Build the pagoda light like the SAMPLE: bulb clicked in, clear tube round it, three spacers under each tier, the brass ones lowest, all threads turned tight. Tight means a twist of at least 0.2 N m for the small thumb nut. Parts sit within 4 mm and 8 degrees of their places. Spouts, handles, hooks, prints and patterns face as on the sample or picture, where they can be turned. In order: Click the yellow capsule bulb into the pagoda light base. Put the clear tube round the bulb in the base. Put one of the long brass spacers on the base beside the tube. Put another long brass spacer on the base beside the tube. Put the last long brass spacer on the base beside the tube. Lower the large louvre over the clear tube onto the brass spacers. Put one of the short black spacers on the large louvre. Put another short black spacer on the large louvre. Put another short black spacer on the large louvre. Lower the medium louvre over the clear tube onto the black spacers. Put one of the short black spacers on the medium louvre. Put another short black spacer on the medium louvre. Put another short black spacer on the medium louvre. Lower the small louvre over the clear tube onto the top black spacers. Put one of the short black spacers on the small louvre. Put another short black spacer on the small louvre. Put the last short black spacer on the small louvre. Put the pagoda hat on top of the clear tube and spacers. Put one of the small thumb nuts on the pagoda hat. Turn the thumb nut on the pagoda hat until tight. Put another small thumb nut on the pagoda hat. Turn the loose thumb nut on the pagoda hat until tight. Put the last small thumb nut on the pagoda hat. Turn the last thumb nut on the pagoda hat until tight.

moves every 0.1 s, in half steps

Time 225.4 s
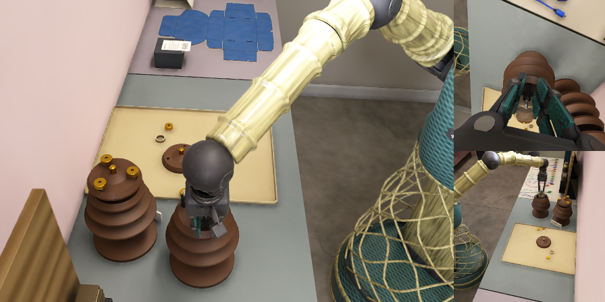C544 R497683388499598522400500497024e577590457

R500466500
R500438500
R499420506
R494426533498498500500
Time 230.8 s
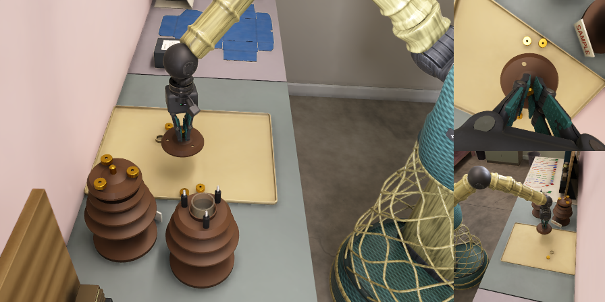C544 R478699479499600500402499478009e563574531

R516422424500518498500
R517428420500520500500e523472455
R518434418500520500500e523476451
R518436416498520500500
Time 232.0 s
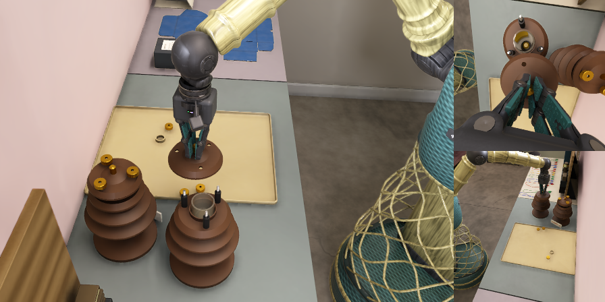C544 R490661422500600501403500523009e579564491

R521492400498514500500
R517520420500510500500
R513544441500508502500
R506546469
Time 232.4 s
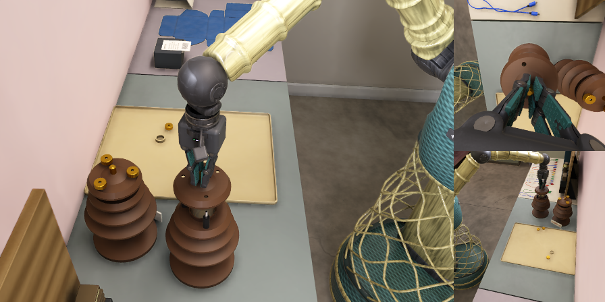C544 R494665404500600501405500531009e581569478

R501534492
R502518502
R502506502
hold
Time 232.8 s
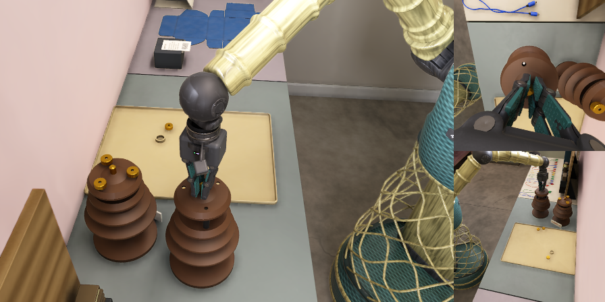C544 R494670403500600500405500531009e580571476

hold
hold
hold
R500500500
R500504500
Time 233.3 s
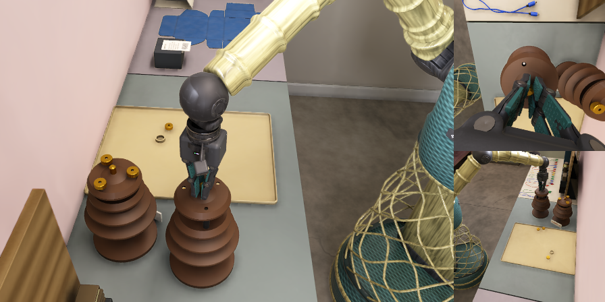C544 R494670403500600500405499531009e580571476

R502508500
R502508500
R500506500
R500506498
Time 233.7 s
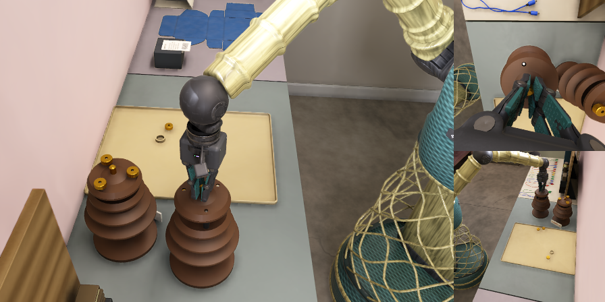C544 R494672403500600500405499531009e579571476

R502506500
R502506500
hold
hold
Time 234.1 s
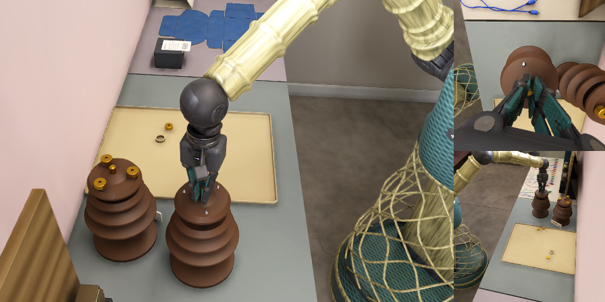C544 R494673403500600500405499531009e579572476

R500500500
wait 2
R502504500
R502508500
R500510500
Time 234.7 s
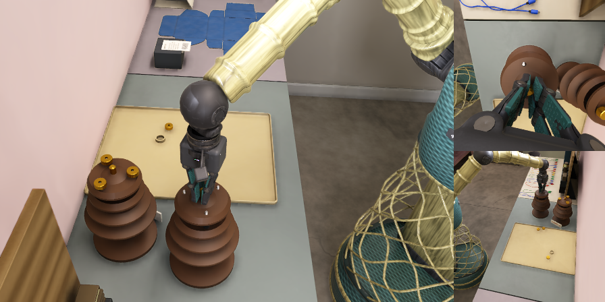C544 R495675403500600500405499531009e579572476

R500510500
hold
hold
hold
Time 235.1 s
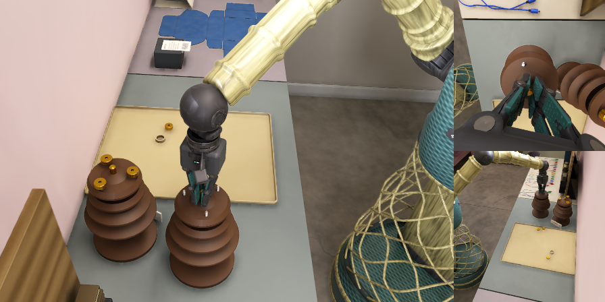C544 R494676403500600500405499531009e578573476

R500500498500500500513
hold
hold
hold
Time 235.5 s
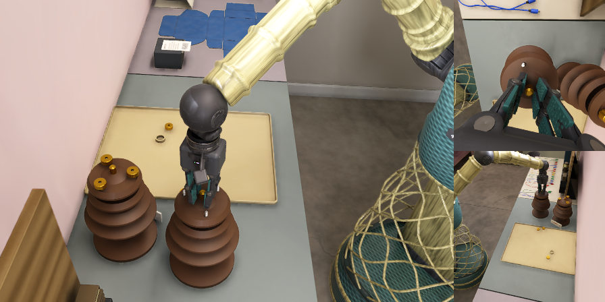C544 R494676403500600500405500531022e578573476

hold
hold
R502486500
R502468502
R500444508
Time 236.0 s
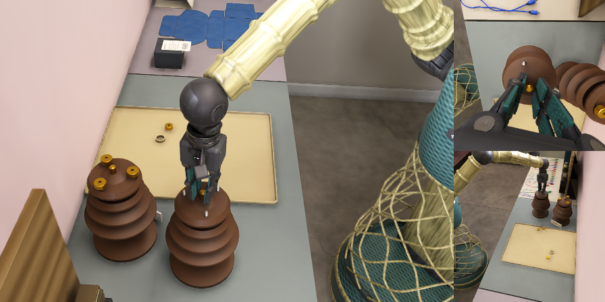C544 R495672403500600500405500531022e579572476

R500432520
R499452551500502500500
R499488581500504498500
R496520597500504498500
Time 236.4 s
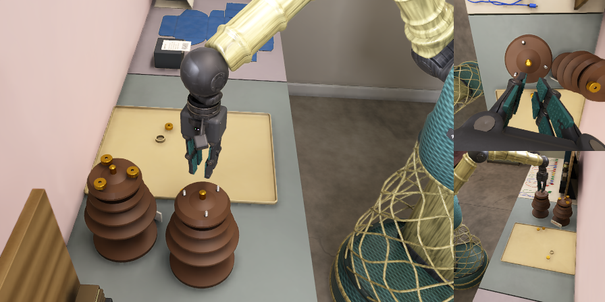C544 R494665416500600500406500533022e582565484

R496538597500504500518
R499550589500504500500
R500558587502504500500
R499564583502506500500
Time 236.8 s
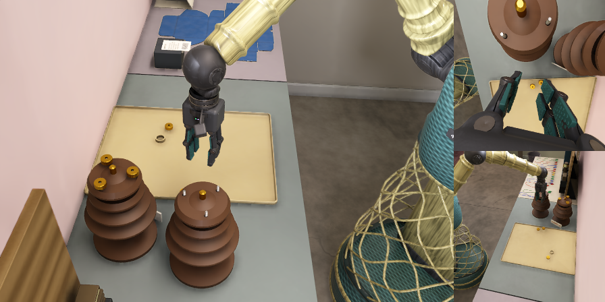C544 R494676436500600500407500536040e580562496

R497570579500506500500
R498576573500504500500
R499580569500504500500
R499584561500506500500
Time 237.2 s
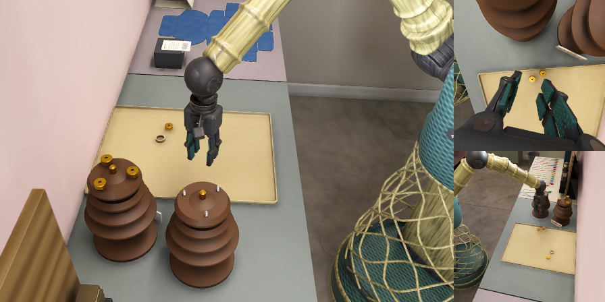C544 R493694451500600500408500539040e575564503

R499588557502506500500
R499592549502504500500
R500596541500504500500
R498594530500504500500
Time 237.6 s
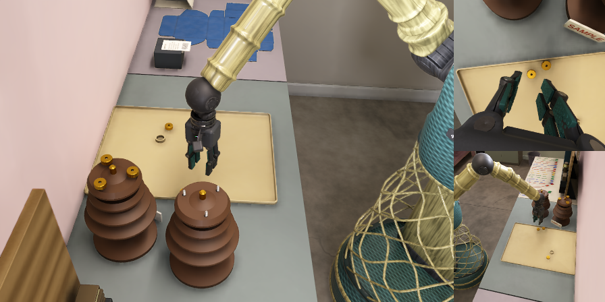C544 R493714461500600500410500543040e568571505

R500588520
R502566511500502502500
R502540502
R502516500
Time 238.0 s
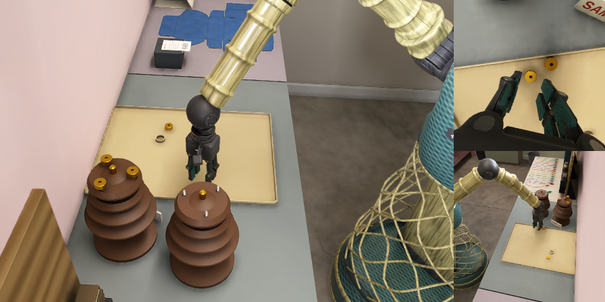C544 R493727464500600500410500544040e562579503

R502506500
hold
hold
hold
R500506500
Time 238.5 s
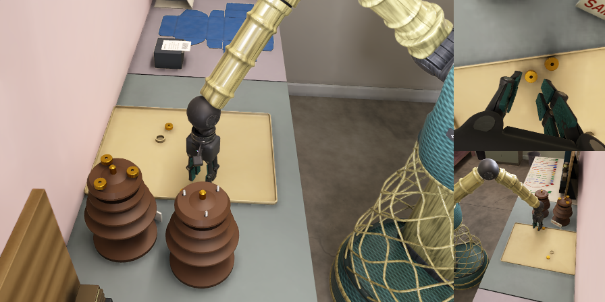C544 R493728464500600500410500544040e562579503

R500516500
R500528500
R500534500
R502530500
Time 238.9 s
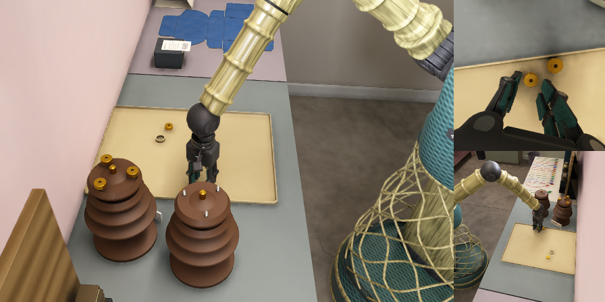C544 R493734464500600500410500544040e560583502

R502518500500500500493
R502508500
hold
hold
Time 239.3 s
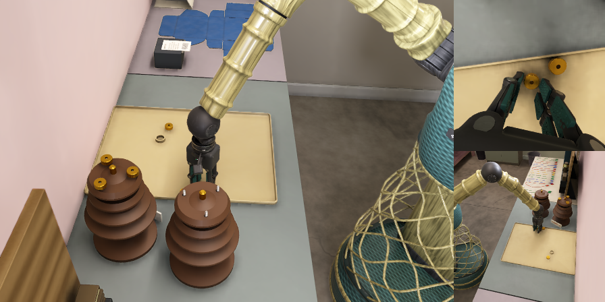C544 R493736464500600500410500544033e559584502

R500500498500500500487
hold
R500500500
hold
R500500500500500500492
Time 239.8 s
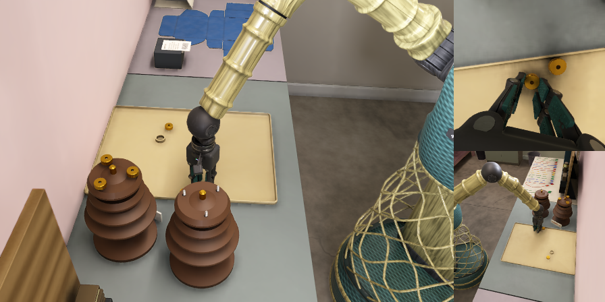C544 R493736464500600500410500544026e559585502

hold
hold
R500484500
R500464498500498500500
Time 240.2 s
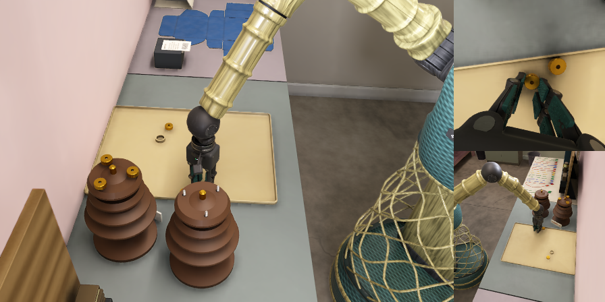C544 R493735464500600500410500544026e559584502

R503434496500486500500
R504408491500474500500
R503394482500464500500
R503392474502454498500
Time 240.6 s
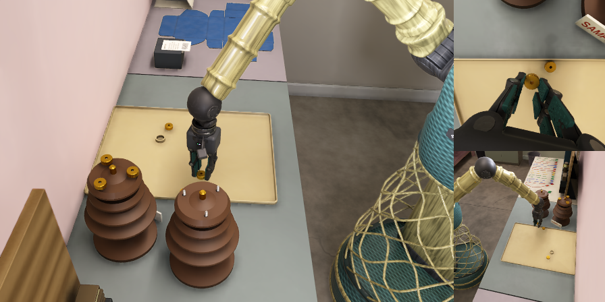C544 R493717462499600500404500527026e565574508

R505396464502450498500
R506402456500448500500
R507408450500446500500
R508412447500444500500
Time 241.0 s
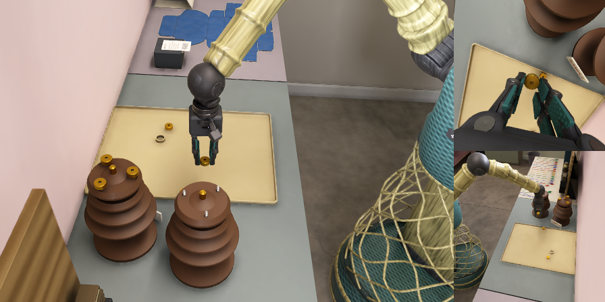C544 R494697454499600500400499493026e570567514

R507420440500444498500
R509424432500446498500
R510428425498446500500
R511432419498446500500
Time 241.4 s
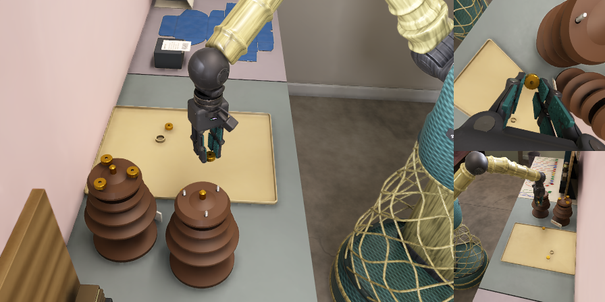C544 R496678439500600500415500448026e572566514

R513440411500450500500
R514452405500452500500
R514474405500460500500
R512494415498468500500
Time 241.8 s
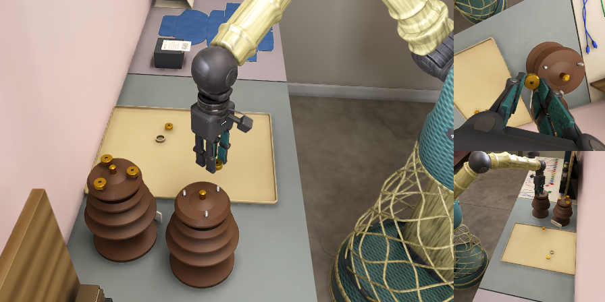C544 R499667419500600501438500421026e570568505

R508516447498482500500
R502526480
R500520498
R502508502
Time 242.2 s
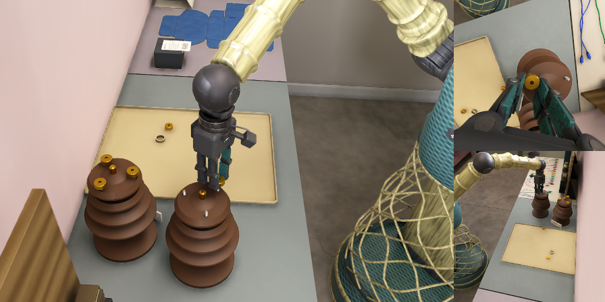C544 R500671412500600500445500417026e569572501

hold
hold
hold
hold
R500502500
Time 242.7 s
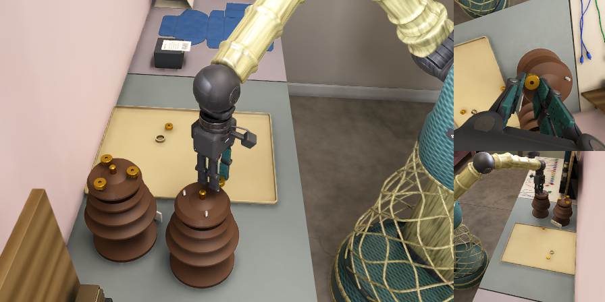C544 R500672412500600500444500417026e569572501

R500506500
R500508500
R500508500
R500510500
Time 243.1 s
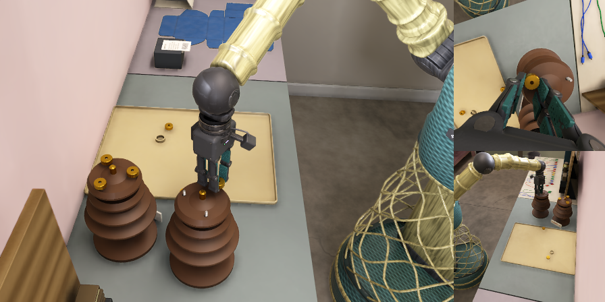C544 R500673412500600500444500417026e568572500

R500510498
R500510498
R502510500
R502510500
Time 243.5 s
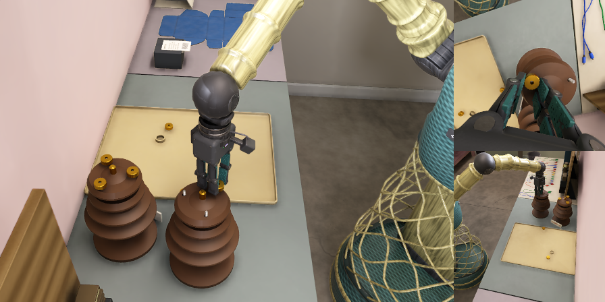C544 R500676412500600500444500417026e568573500

R502510498
R502512498
R500500498
hold
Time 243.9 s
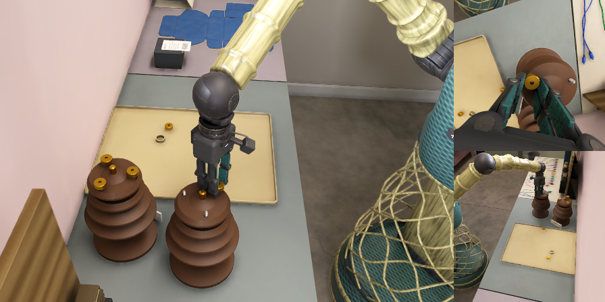C544 R500676412500600500444500417026e568573500

hold
hold
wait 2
R502500500500508500504
R504502501500524500500
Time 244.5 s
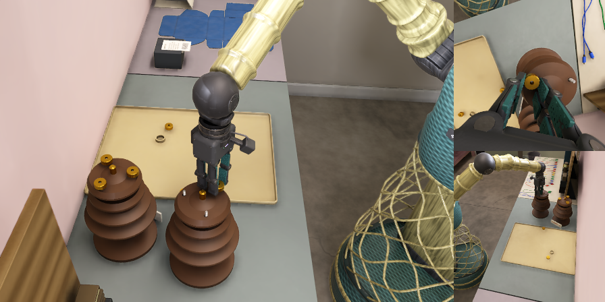C544 R500676412500600500443500418026e568573500

R507502505500562500500
R511502506500598500500
R515502505502616500500
R516502503502618500500
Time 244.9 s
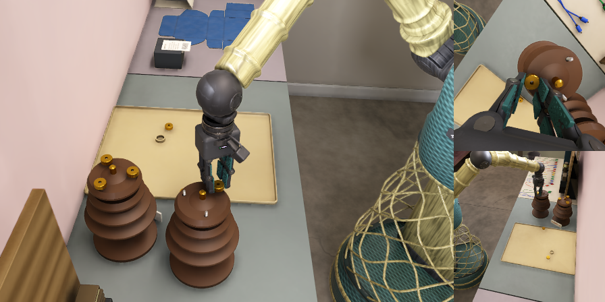C544 R502676413500600499405499469026e575567493

R516502499502618500500
R515502497500618498500
R513502494500618498500
R512502490502618500500
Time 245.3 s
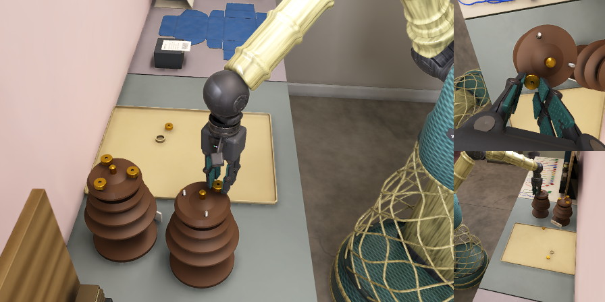C544 R505676413500600499416500554026e588562480

R508502487502618500500
R507502487500618500500
R503502486500618500500
R501502486500616500500
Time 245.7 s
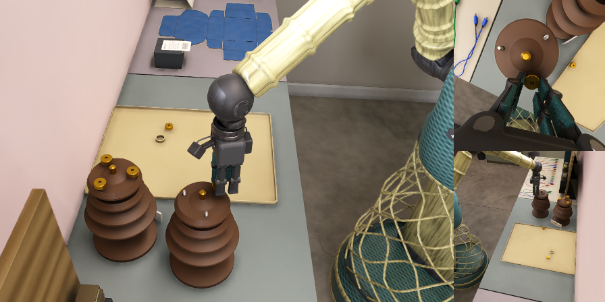C544 R507676410500600500490500600026e599563463

R496502487500604500500
R496502489500594500500e515516466
R495502493500572500510e494504501
R496502497500528500507e479494527
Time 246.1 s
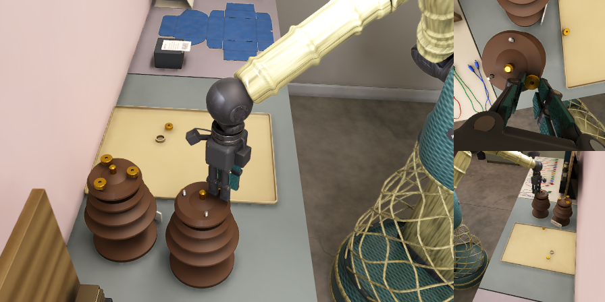C544 R506676408500600500556500583026e603566456

R501502504500478500500e469488545
R502502509500426500500
R504502513500394500500
R501502514500382498500
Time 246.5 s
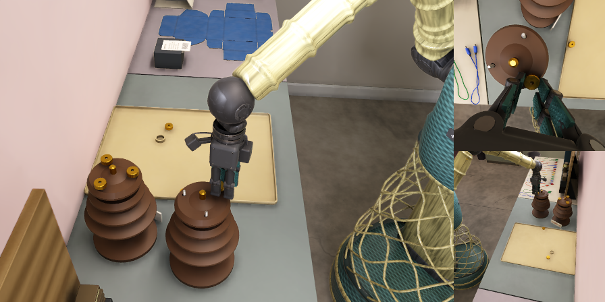C544 R507676409499600500515500599033e596562467

R497500514500380498500
R495498513500380498500
R493498513500382500500
R490498510498382500500
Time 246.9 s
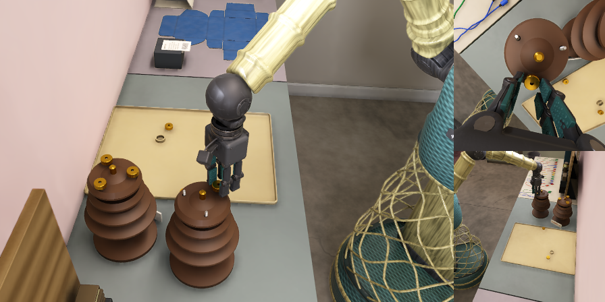C544 R505676412499600501432499573033e585563483

R488500508500382498500
R487500506500384500500
R488500500500384500500
R488498498500382500500e445540555
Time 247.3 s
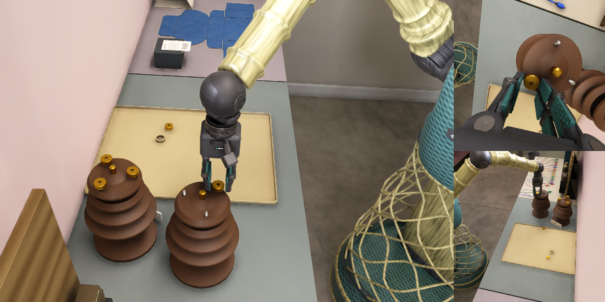C544 R503676413499600500400499493033e573568497

R489500494500382500500
R487502492500384500500
R491500492500404500488
hold
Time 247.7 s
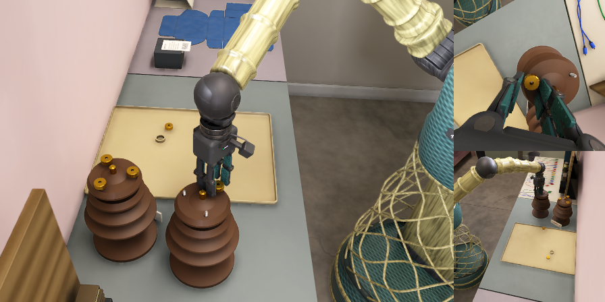C544 R500676412499600500438500422033e563577505

R504498501500512500500
R509500504500564500500
R513500507500600500500
R515500505500616500495e541462467
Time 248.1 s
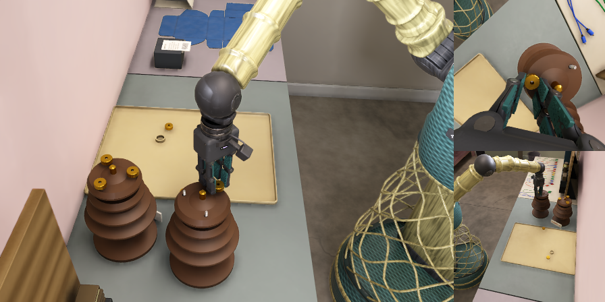C544 R501676413499600500413499450025e567573502

R516500503500620500500e544462459
R516500499500618500500
R515500495500618500500
R514500492500618500500
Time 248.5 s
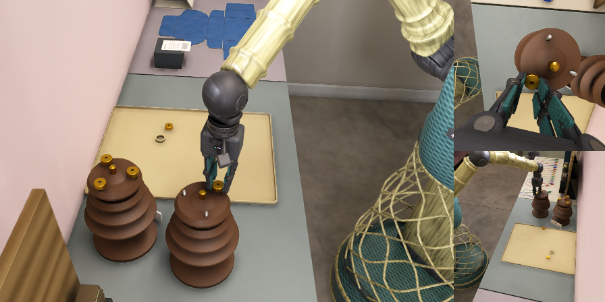C544 R504676413499600500407499536025e578565492

R512500490500620500500
R508500487500618500500
R505500485500618500500
R503500484500620500500
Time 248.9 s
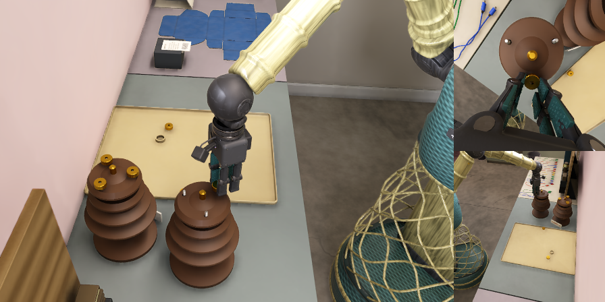C544 R507676411500600500470500595025e590562476

R499500486500618500500
R495500485500618500500
R494500489500606502510
R495500495500554502508
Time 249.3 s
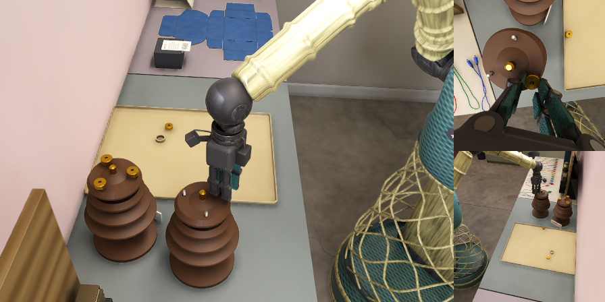C544 R506676408500600500553500585030e600564460

R500500502500494500500
R502500509500438500500
R504500513500398500500
R503498515500384500500e453486579
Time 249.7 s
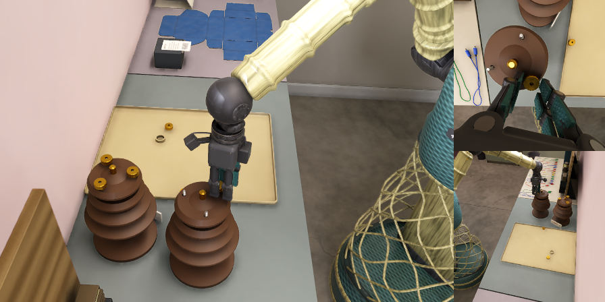C544 R506676409500600500519500598033e596563467

R499498514500382500500e448494582
R495498513500382500500
R493500513500382500500
R492500509500382500500
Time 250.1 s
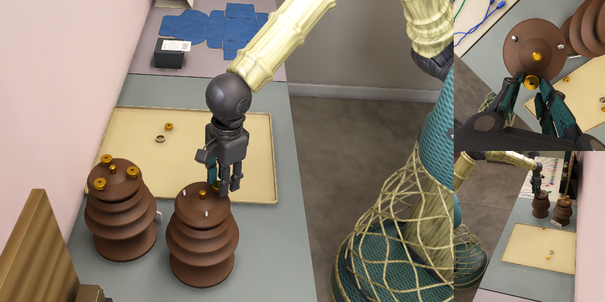C544 R506676412500600500435500576033e585563483

R490500508500382500500
R487500506500382500500
R486500501500380498500
R486500497500382498500
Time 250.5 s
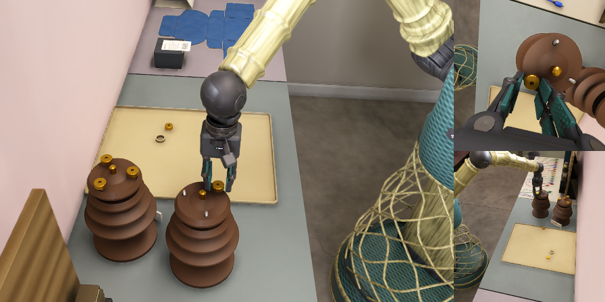C544 R503676413500600500400500496033e573568497

R489500496500384500500
R489500492500384500500
R492498490500396500488e459542535
R497500495498444500500e476524522
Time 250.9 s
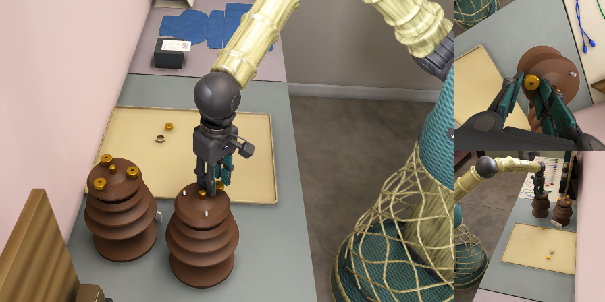C544 R500676412500600501436500423033e563577505

R500502502498500500500
R507500505500556500500
R511500506500596500500
R513500507502614500494
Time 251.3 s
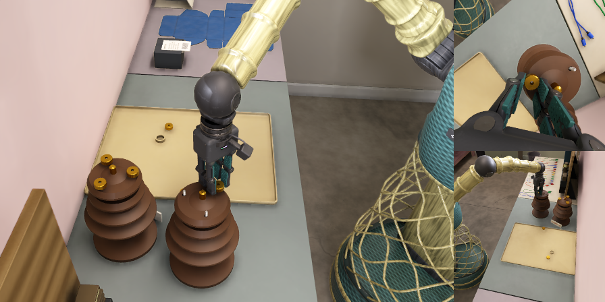C544 R501676413500600499416500447026e566574503

R515500505502618500500
R516500501502618500500e550464450
R515500497502620500500
R515500495500620500500
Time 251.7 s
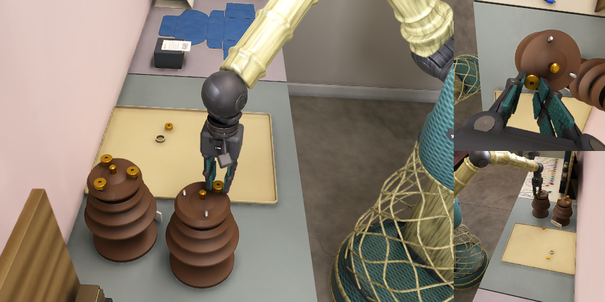C544 R504676413499600500406500533026e577566492

R512500492500618500500
R510500490500618498500
R507500487500618498500
R505500487500618500500
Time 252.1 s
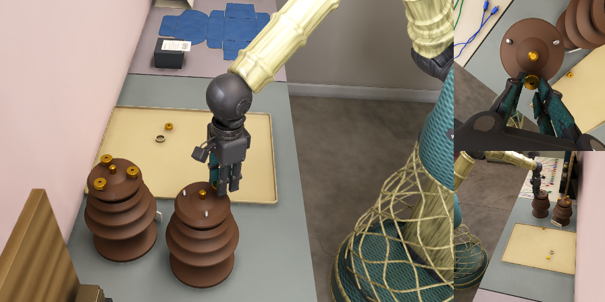C544 R506676411500600500466500594026e589562477

R501500486502618500500
R499500486502618500500
R496500487500612502500
R495500493500574502500
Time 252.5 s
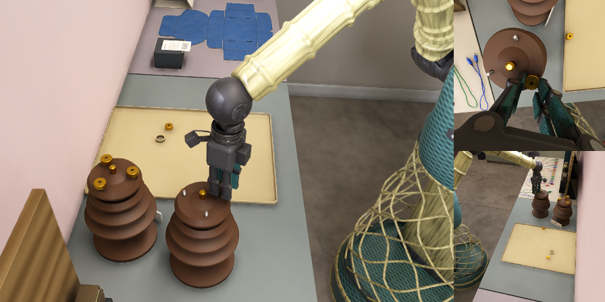C544 R506676408500600500551500586026e600564461

R498500498
hold
R500500500500500500500
R500500500
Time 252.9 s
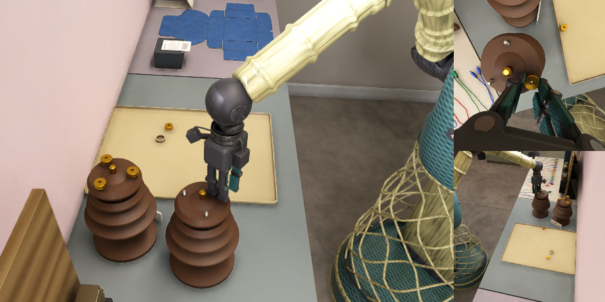C544 R506676408500600500561500579026e601565459

R500500500500498500510
R500500500500492500507
R502500502500480500500
R505500507500442500500
